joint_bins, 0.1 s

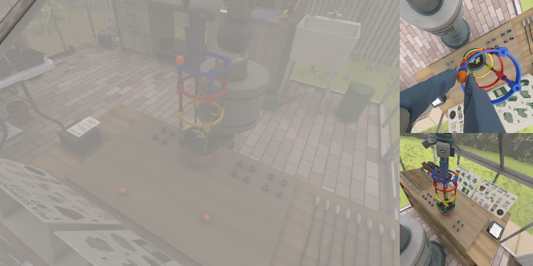R joints -15 -8 117 0 71 47, 369 95 1277, 0 1 -100, 53 85 1, 20. Torso joints 276. Base. Camera 885 570 1533, -57 -49 -66, -68 73 4

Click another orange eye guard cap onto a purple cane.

128 129 130 128 126 128 1 128 128 128 128
